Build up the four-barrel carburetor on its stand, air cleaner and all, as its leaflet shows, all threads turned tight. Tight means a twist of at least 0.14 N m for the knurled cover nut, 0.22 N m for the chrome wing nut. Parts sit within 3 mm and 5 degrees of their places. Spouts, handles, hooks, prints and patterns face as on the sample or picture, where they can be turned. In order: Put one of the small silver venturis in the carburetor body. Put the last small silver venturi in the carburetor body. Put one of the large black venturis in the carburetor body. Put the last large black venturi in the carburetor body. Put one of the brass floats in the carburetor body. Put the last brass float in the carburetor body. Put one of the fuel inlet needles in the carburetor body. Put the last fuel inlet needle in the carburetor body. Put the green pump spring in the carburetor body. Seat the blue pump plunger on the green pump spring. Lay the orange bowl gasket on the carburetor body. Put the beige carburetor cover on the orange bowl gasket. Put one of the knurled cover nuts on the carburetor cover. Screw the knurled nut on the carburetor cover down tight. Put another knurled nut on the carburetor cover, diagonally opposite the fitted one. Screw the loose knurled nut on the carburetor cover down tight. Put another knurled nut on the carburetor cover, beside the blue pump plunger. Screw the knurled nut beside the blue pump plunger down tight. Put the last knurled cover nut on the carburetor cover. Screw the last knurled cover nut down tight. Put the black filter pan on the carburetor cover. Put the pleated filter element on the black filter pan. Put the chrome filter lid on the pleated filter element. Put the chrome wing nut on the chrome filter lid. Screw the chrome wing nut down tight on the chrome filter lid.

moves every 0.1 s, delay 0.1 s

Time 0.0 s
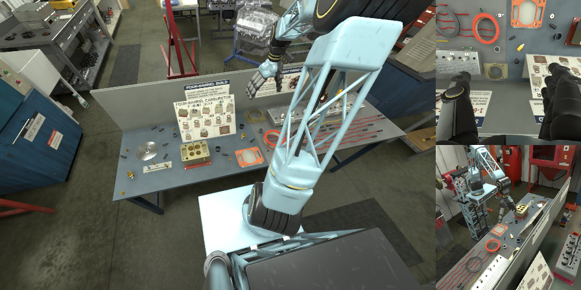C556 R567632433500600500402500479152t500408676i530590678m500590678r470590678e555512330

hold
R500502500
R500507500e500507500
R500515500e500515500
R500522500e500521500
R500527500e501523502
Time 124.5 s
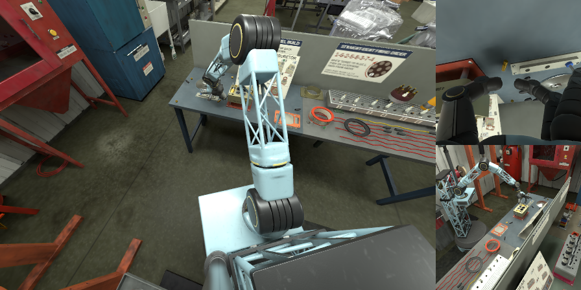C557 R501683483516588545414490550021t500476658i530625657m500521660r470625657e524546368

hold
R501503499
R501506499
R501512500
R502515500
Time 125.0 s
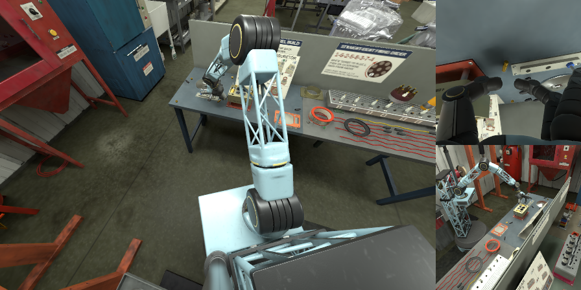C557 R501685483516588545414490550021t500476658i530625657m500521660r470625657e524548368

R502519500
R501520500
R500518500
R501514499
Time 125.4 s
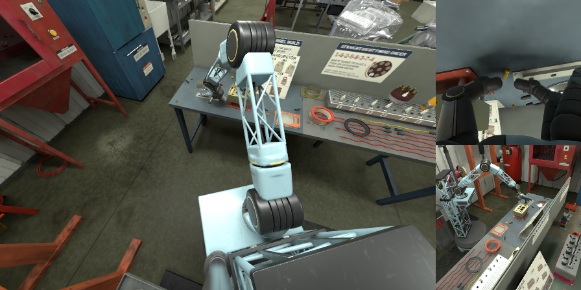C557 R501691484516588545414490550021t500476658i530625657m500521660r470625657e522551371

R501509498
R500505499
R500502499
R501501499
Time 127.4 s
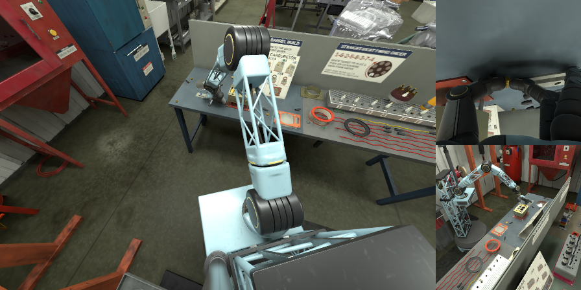C557 R501696484516588545414490550005t500483658i530616664m500511660r470614665e520553372

Ri500493505m500495498r500492505
R501500499t500504498i500492505m500494497r500492505
R501496499i500492505r500492505
R502490499499501500500t500505497i500492505m500493496r500492505
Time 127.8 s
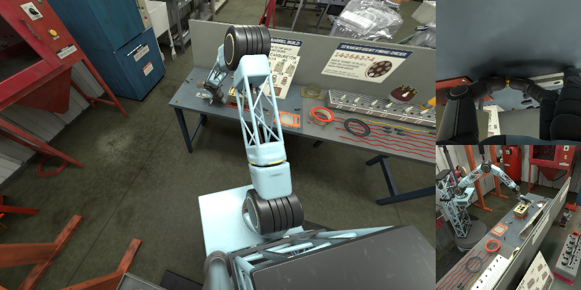C557 R501695484515588546414489550004t500483658i530611667m500511660r470605671e521553372

R502481500497503501500i500492505r500492504
R501473501494506503500t500504498i500492505m500494497r500494503
R500465501490509506500m500495497r500498501
R501460501488512508500t500503499i500498501m500496498r500503498
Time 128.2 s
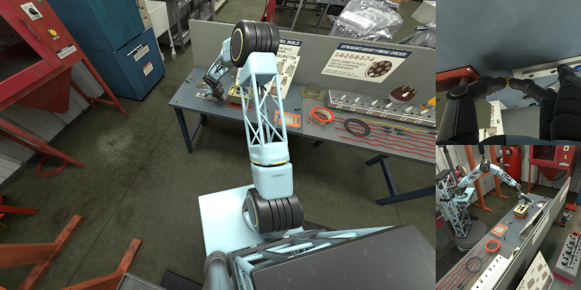C557 R501685484515592537418490557004t500483658i530602673m500511660r470597675e529550371

R504457501487512510500m500495497r500504498
R506458501487512511500t500504498i500500499m500494497r500502499
R511459502487512512500i500498501r500499501e530514512
R514460502488513512500t500505497i500496502m500493496r500496502e528516512
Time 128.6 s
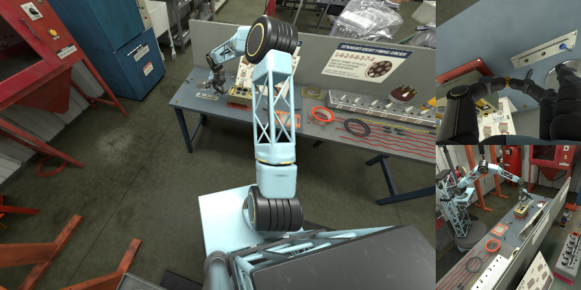C557 R503670484508597521429490570004t500483658i530601673m500511660r470600674e538550372

R518462503489513513500i500495502m500492496r500496502
R522464502489513513500r500496501
R526467503490513513500t500506497i500497501
R530469503490513514500r500498501
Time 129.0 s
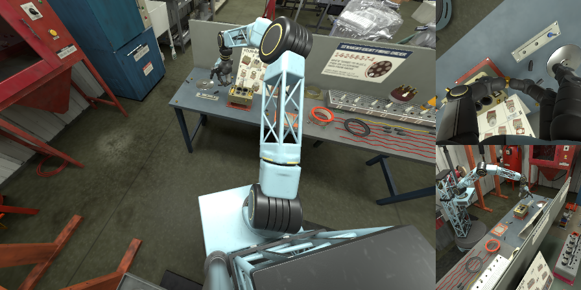C557 R510655485493600506445491583004t500483658i530596675m500511660r470595676e550551373

R533472503491512514500
R535474503492512515500
R537478503493513515500
R539480503493513515500
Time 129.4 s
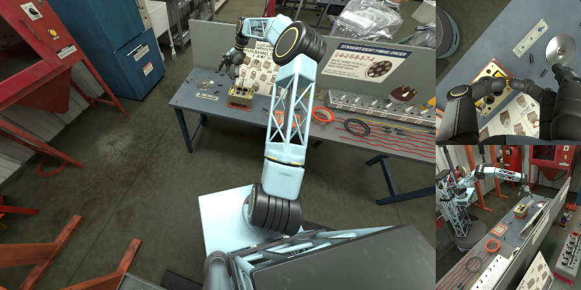C557 R522644486474597498462492592004t500484658i530595676m500511660r470595676e562554373

R540482503494513515500
R539483502495512516500
R540484502496512516500
R541486502496512516500
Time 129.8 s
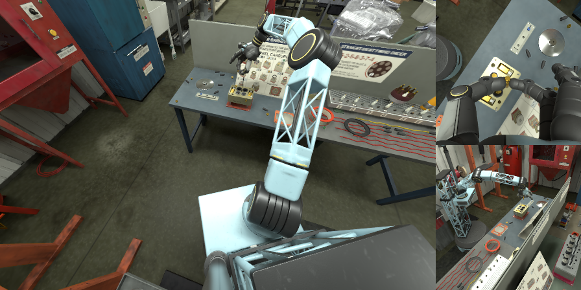C557 R537636487454589497480493598004t500484658i530595676m500511660r470594676e576558372

R541493502497513517500
R541502501497513517500
R538514500499512517500
R530526500500512516500e539532498
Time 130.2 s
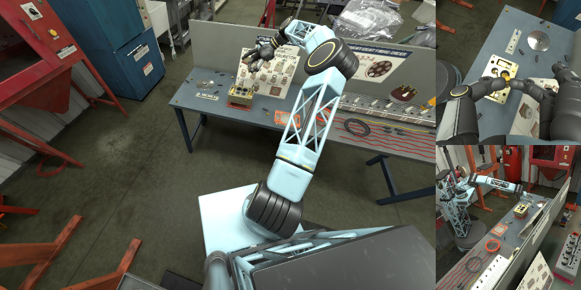C557 R553633489435576504500495600004t500484658i530595676m500511660r470594676e591564369

R520536500500513516500
R513540499501513517500t500505497i500499501m500493496
R506541497502513517500m500492495
R503538497503512515500
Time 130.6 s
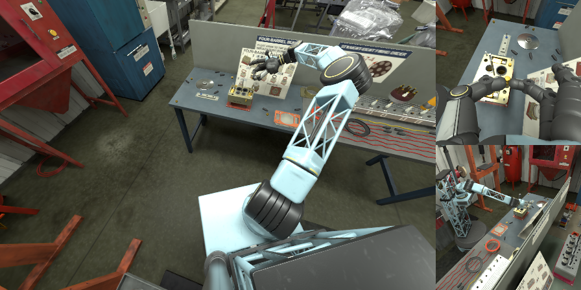C557 R560648489421559517518496598004t500484658i530595676m500511660r470594676e608573364

R501532497502509511500
R500526498502506507500
R499517498501503504500m500493496
R500510498t500503498i500501499m500495497r500502499
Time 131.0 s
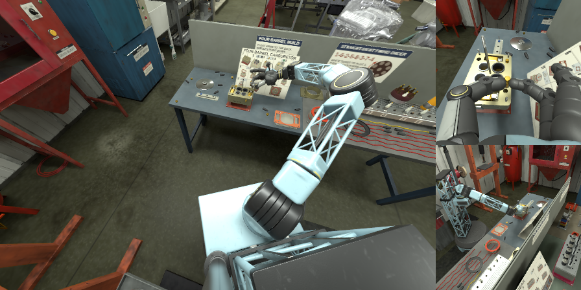C557 R561660489416547528530497595004t500484658i530595677m500511660r470594677e620583360

R500505498i500506497m500496498r500506497
Ri500509496r500509496
Ri500509495r500509495
R500500499i500507496r500507496
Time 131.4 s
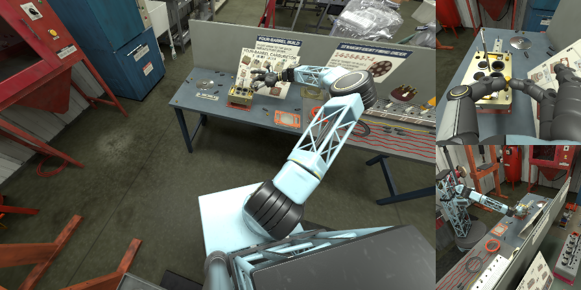C557 R561661489416546528530497595004t500484658i530601674m500511660r470601674e620584360

hold
hold
R499500499
hold
hold
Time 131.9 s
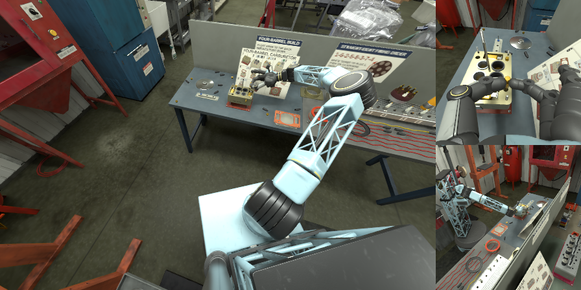C557 R560661489416547528530497595004t500484658i530606671m500511660r470606671e620584360

hold
hold
R501503498
R501505498
R501507498
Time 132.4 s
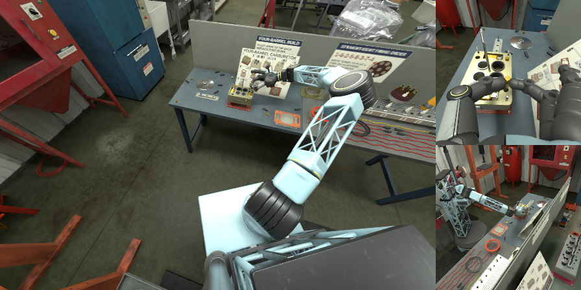C557 R560662489416547528530497595004t500484658i530606671m500511660r470606671e620584360

R501506498
R501506498
R501506498i500501499r500502499
R500506499
